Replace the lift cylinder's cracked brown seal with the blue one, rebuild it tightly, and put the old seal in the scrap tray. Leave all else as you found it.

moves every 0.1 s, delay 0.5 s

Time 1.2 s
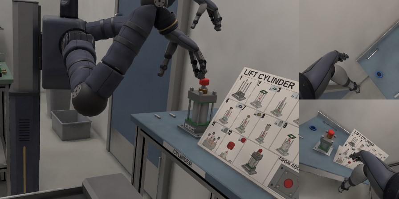C515 R528548495500600500596500529096t515488623i521606624m504606625r487607622l472604602e467566468 L562518611500600500404500471096t515512623i521394624m504394625r487393622l472396602e490521644

hold
R500497500 L500497500
R500490500e500490500 L500490500e500490500
R499482500e500482500 L499482500e501482501
R499476501e500477500 L499476501e500477500
R499475501e501476499 L499475501e499476498
R500476500e501476499 L500476500e499476498
R500481500e500481500 L500481500e501481501
R500489500e499488501 L500489500e502489503
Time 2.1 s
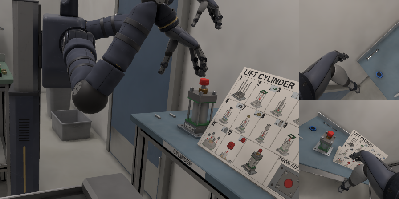C515 R528544495500600500596500529096t515488623i521606624m504606625r487607622l472604602e467561468 L562513611500600500404500471096t515512623i521394624m504394625r487393622l472396602e490516644

hold
hold
hold
hold
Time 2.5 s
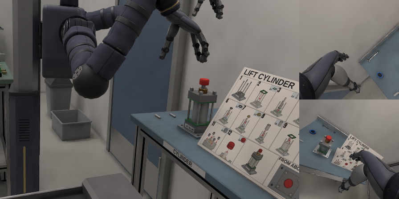C515 R527534495500600500596500529096t515488623i521606624m504606625r487607622l472604602e467551468 L562503611500600500404500471096t515512623i521394624m504394625r487393622l472396602e490506643

hold
R500499501
R501500503
R503500507502501500500
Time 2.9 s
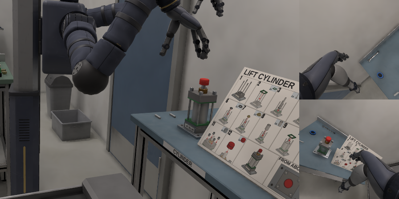C515 R528533495500600500596500529096t515488623i521606624m504606625r487607622l472604602e467551468 L562503612500600500404500471096t515512623i521394624m504394625r487393622l472396602e490505644

R505501512503502501500e506500502
R506501517504502502500e510500503
R507502522505503502500e510499503
R508502526506504502500e509498502
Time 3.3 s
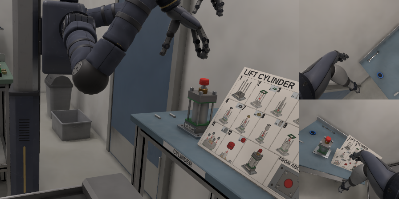C515 R528533495500600500596500529096t515488623i521606624m504606625r487607622l472604602e467550468 L562503611500600500404500471096t515512623i521394624m504394625r487393622l472396602e490505644

R508502530506504502500e511497503
R508502532507505503500e512497503
R507503534507505503500e513496504
R506503536507506503500e512496503
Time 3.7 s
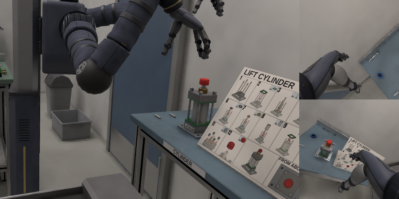C515 R530533502498600505597501526096t515488623i521606624m504606625r487607622l472604602e469550469 L562503611500600500404500471096t515512623i521394624m504394625r487393622l472396602e490505644

R504503536508506504500e513494504
R502503536508506505500e513494504
R501504535507507505500e513493504
R500505533506508505500e511493503
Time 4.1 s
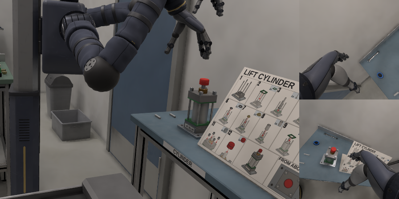C515 R533535515494599514598503519096t515488623i521606624m504606625r487607622l472604602e473548470 L562503611500600500404500471096t515512623i521394624m504394625r487393622l472396602e490505644

R498505530506507505500
R497505527506507505500
R496505524505507505500e508494502
R496505520504506504500e504492500
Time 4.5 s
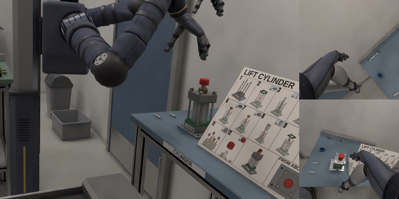C515 R533536533488596526599509509096t515488623i521606624m504606625r487607622l472604602e480544472 L562503611500600500404500471096t515512623i521394624m504394625r487393622l472396602e490505644

R496505517504506504500e503493500
R497504514503505503500e502492500
R498503510502504503500e502494500
R498502507502503502500
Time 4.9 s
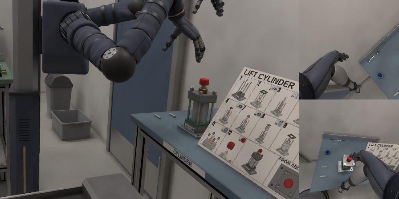C515 R532539546484592535599517499096t515488623i521606624m504606625r487607622l472604602e485541474 L562503611500600500404500471096t515512623i521394624m504394625r487393622l472396602e490505644

R498502504
hold
hold
hold
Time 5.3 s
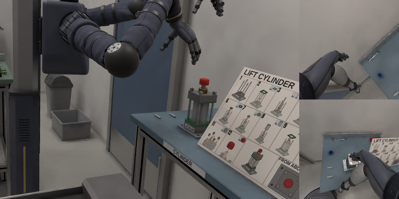C515 R530540552482590540597523493096t515488623i521606624m504606625r487607622l472604602e486538474 L562503611500600500404500471096t515512623i521394624m504394625r487393622l472396602e490505644

R501500502
R502501506e504501501
R504503513501498499500e508500505
R505504520501496499500e515503510
R506504528501495498500e520503513
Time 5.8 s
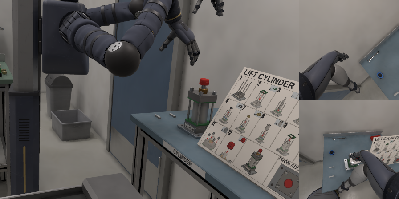C515 R529541553482589541597523492096t515488623i521606624m504606625r487607622l472604602e486538474 L562503611500600500404500471096t515512623i521394624m504394625r487393622l472396602e490505644

R507504534501494497500e523501516
R506504540500493496500e527500520
R503504543499492495500e529496525
R501503545497491494500e529490526
